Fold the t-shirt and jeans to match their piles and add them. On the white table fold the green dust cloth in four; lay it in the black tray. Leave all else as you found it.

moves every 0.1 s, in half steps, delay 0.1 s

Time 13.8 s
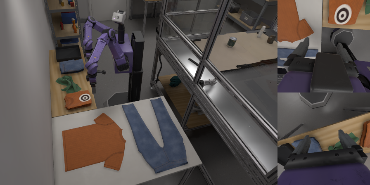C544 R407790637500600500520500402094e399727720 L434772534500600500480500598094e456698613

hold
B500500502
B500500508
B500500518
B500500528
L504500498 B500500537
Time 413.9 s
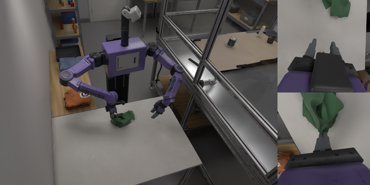C544 R473808495501600500541500409002e394732514 L550805501457590499497499600049e602754581

R483500500502516501500 L430514511500486473500e476490468
R482500502500516500500 L432514512503486472500e468490462
R482500502499514502500 L432516512503486475500e464494461
R483500500499514502500 L435520512503486475500
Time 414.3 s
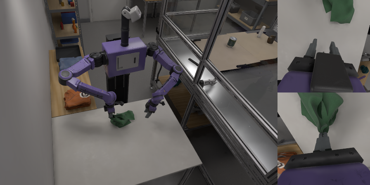C544 R470808495500600500533500405002e391732516 L539807503472596497488500599046e598752576

R483500500500514500500 L436526513505486476500
R483500500500514500500 L437530511505486476500
R483500500500516500500 L437532511504486478500
R483500500500516500500 L439534513504486478500e439500458
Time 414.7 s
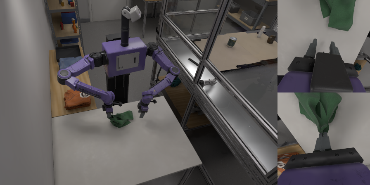C544 R467808495500600500524500403002e388732518 L526812505488599498479499598046e588750567

R483500500500514500500 L442534512504488478500e437502461
R488500499500510500500 L459524510503492485500e453502473
L478514506e475502487
hold
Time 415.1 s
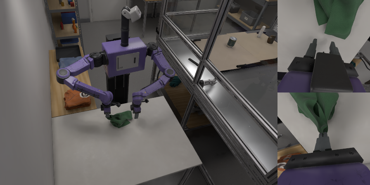C544 R464808495500600500516500401002e386732520 L517817507500600500473500596046e580750562

hold
hold
L500498500
R499500502 L498500499
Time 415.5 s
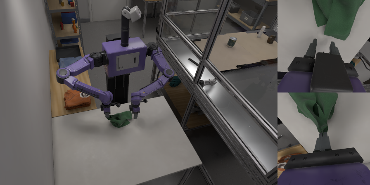C544 R464808495500600500516500401002e386732520 L517818507500600500473500596046e580750562

L493508500500502500500
L484520501503506500497
L480530503504508501500
L482534502506510502500
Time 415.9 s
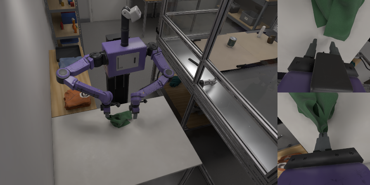C544 R464808495500600500516500401002e386732520 L516819507500600500474500596044e579751562

L484536501
L489536502504506501500e482526502
L492536504502504501500
L495536504
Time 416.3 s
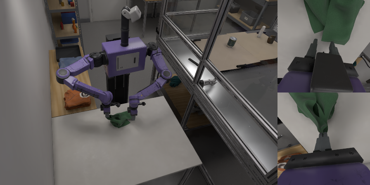C544 R464809495500600500516500401002e386732520 L513825508499600504478496598043e574755561

L496528502
hold
L500504500
hold
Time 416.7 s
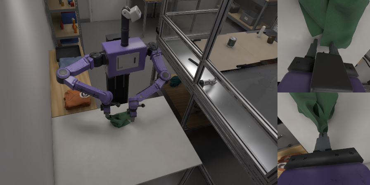C544 R464808495500600500516500401002e386732520 L513829508499600504479496598042e574756561

hold
L500504503500500500496
L499504504502500501491
L500504507
L500504507503500500494
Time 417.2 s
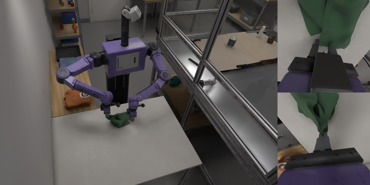C544 R464808495500600500516500401002e386732520 L513829508499600503479496598033e574756561

L499504509
L497504510501500498495
L497504510502500501500
L499504509502500501495
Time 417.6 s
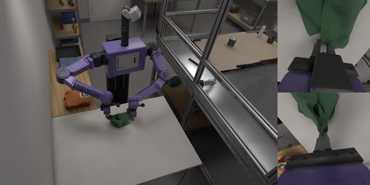C544 R464808495500600500516500401002e386732520 L512829509499600504479496598023e574756561

L500504507
L500504507501500498495
L500504510
L501504508501500498496
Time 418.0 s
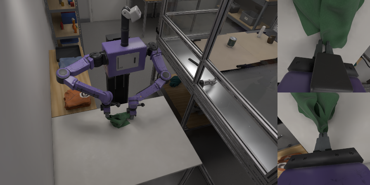C544 R464808495500600500516500401002e386732520 L512829510499600505479495598013e575756561

L500502507
L500502507502500501497
L500502507
L500502507502500501495
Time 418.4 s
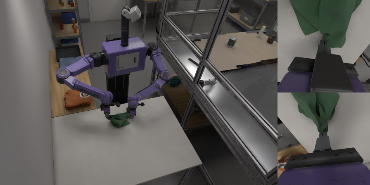C544 R464808495500600500516500401002e386732520 L512829512499600505479494598003e575756561

L499500509
L499500509
hold
hold
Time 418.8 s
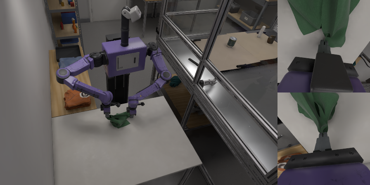C544 R464808495500600500516500401002e386732520 L511829513498600506479494598002e576756562

hold
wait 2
R500498500500498500500 L503484500498498499500e506498502
R500494500500496500500 L507468497e512488501
R500490500500494500500 L512454494497496498500e516482502
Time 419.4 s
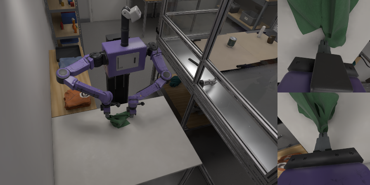C544 R464808495500600500517500401002e386732520 L512827513499600505479494598002e576755562

R503486500500492500500 L515448493496496499500
R503484500500492500500 L517446493496496499500
R503480500500492500500 L517444493496496499500
R503476500500494500500 L520442490
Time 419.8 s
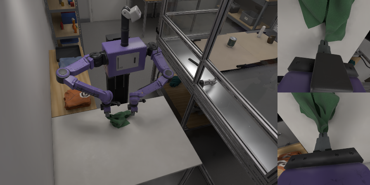C544 R464806495500600500521500402002e386731520 L514818512499600503477497597002e580751562

R503472500500494500500 L520440490497496498500e517468500
R503472500500494500500 L521438488
R503468500500494500500 L523436489496498499500
R506464499500498500500 L525432486497502500500
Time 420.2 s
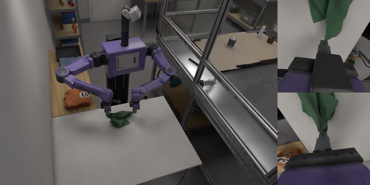C544 R465802495500600500524500403002e386730520 L518809510500600501475499597002e582746562

R507458500500504500500 L527428487497506500500e518462503
R510448500500510500500 L532422483500510500500e515464503
R513438502502512501500 L535420483500510500500e515464506
R517428500500512500500e510478493 L537414480500512500500e512458504
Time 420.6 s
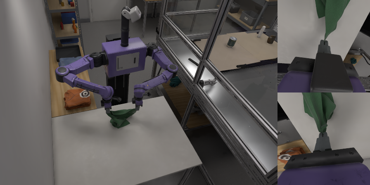C544 R466793495500600500521500402002e386728520 L523795507500600500479500598002e586738563

R520424502500512500500e515478489 L540414479500512500500e513456502
R522422504500512500500e514482491 L540414479501512498500e510454503
R523418502500512500500 L541412478501512498500e506454505
R523420502500512500500 L541416478500512500500e505460504
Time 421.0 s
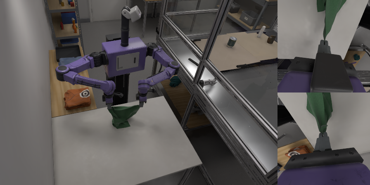C544 R470779495500600500514500401002e389724518 L530780504500600500486500599002e588731564

R523424502500512500500 L541420478500512500500e507464507
R524428505502512501500 L541424478500512500500e502466504
R525432506502512501500 L540428479500512500500
R526434504500512500500 L540430479500512500500
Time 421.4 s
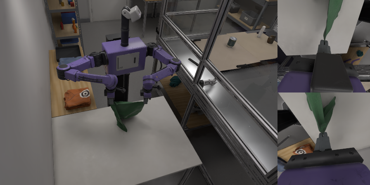C544 R474767496500600500507500400002e392719516 L537767500500600500493500600002e589725565

R526436504500514500500 L540434479498512499500
R528436506500514500500 L541436478498512499500
R530438507500512500500 L539436477500512500500
R530438507500512500500 L539438477500514500500e486476495
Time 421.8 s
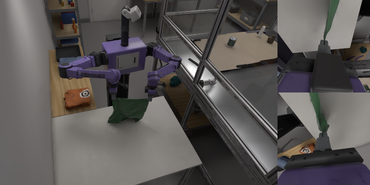C544 R478756497500600500500500400002e397714514 L543756496500600500500500600002e588719565

R531440505500512500500 L539440477500514500500e485478494
R533440506500514500500 L541444478498514499500e486478495
R531444508500512500500 L540448479500512500500e487478498
R523462506 L528464486
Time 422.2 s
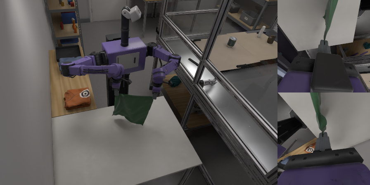C544 R483747498500600500493500400002e401710513 L549747493500600500507500600002e586716565

R512480504500504500500 L516480492500504500500
hold
hold
hold
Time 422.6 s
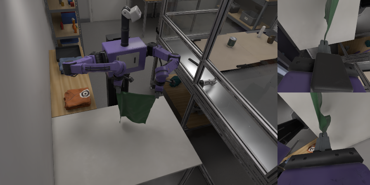C544 R485743498500600500490500400002e405707512 L552744491499600500510500600002e585714564

hold
hold
hold
hold
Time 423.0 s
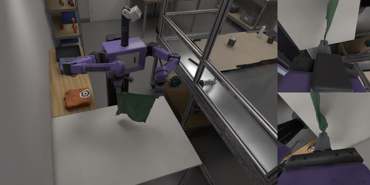C544 R485743498500600500490500400002e405707512 L552744491500600500510500600002e585714564

hold
hold
hold
hold
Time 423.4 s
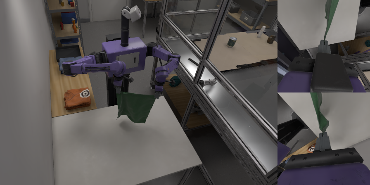C544 R485743498500600500490500400002e405707512 L552744491500600500510500600002e585714564

hold
hold
hold
hold
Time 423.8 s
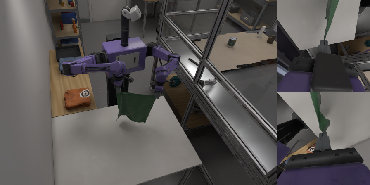C544 R485743498500600500490500400002e405707512 L552744491500600500510500600002e585714564

hold
hold
hold
hold
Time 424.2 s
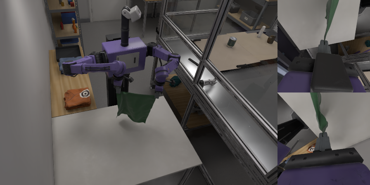C544 R485743498500600500490500400002e405707512 L552744491500600500510500600002e585714564

hold
hold
hold
hold
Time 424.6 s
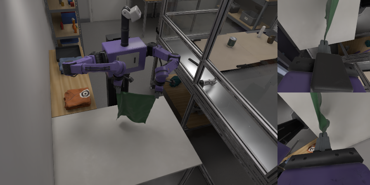C544 R485743498500600500490500400002e405707512 L552744491500600500510500600002e585714564

hold
hold
hold
hold
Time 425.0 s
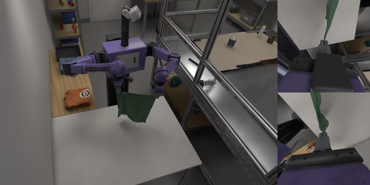C544 R485743498500600500490500400002e405707512 L552744491500600500510500600002e585714564

hold
hold
hold
hold
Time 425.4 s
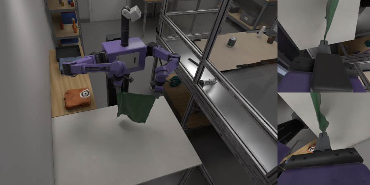C544 R485743498500600500490500400002e405707512 L552744491500600500510500600002e585714564

hold
hold
hold
hold
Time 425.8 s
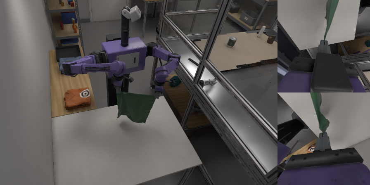C544 R485743498500600500490500400002e405707512 L552744491500600500510500600002e585714564

hold
hold
hold
hold
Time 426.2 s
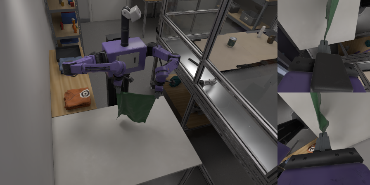C544 R485743498500600500490500400002e405707512 L552744491500600500510500600002e585714564

hold
hold
R498500499 L501500498
R497502498 L502502497
R495502496 L504504495
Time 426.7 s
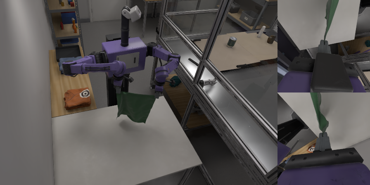C544 R485743498500600500490500400002e405707512 L552744491500600500510500600002e585714564

R495504496 L504504495
R495504496 L505504496
R495504496
R494502498 L505504496
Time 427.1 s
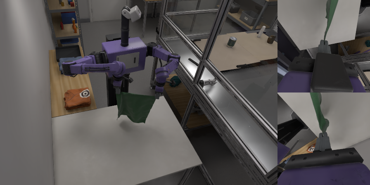C544 R484744498500600500490500400002e404708512 L553744490499600500510500600002e584714564

R494502498
L502502497
R498502499
hold
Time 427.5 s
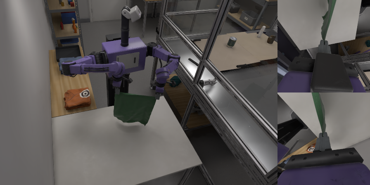C544 R484744497500600500490500400002e403708513 L553745490499600500510500600002e584714564

hold
hold
hold
hold
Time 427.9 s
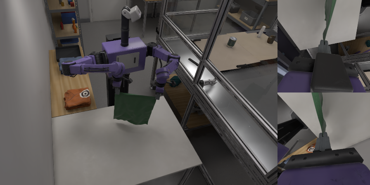C544 R484745497500600500490500400002e403708513 L553745490499600500510500600002e584714564

hold
hold
hold
hold
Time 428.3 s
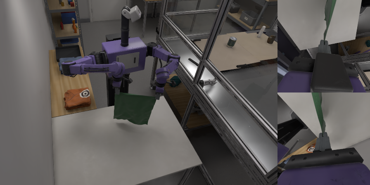C544 R484745497500600500490500400002e403708513 L553745490499600500510500600002e584714564

hold
hold
hold
hold
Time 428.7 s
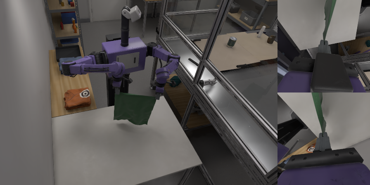C544 R484745497500600500490500400002e403708513 L553745490499600500510500600002e584714564

hold
hold
hold
hold
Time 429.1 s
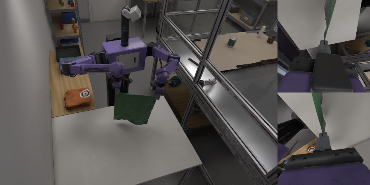C544 R484745497500600500490500400002e403708513 L553745490499600500510500600002e584714564

hold
hold
hold
hold
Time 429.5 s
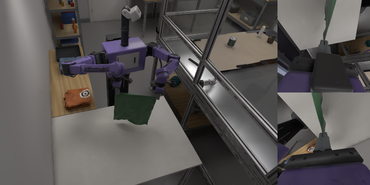C544 R484745497500600500490500400002e403708513 L553745490499600500510500600002e584714564

hold
hold
hold
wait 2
R498510496 L501508496
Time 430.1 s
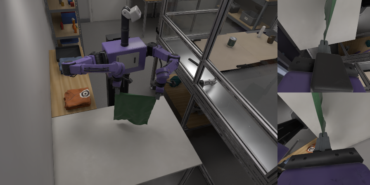C544 R484745497500600500490500400002e403708513 L553745490499600500510500600002e584714564

R497520490 L501516491
R497530488 L502522487
R495532486 L502524487
R495530489 L503524490
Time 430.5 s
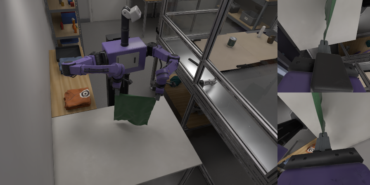C544 R483747496500600500490500400002e403709512 L553747489499600500510500599002e584716563

R495528494 L503524492
R498528496 L504522495
R497526498 L502522497
R498524499 L503522500e504520498
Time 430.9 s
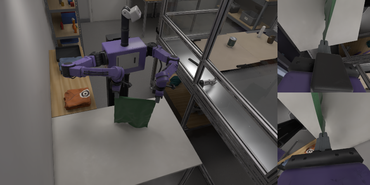C544 R483753494500600500490500400002e402712512 L553751487499600500510500599002e583718562

R499524502 L502522501
R498522506 L502520504
R499520509 L504518508
R499518512 L505520511
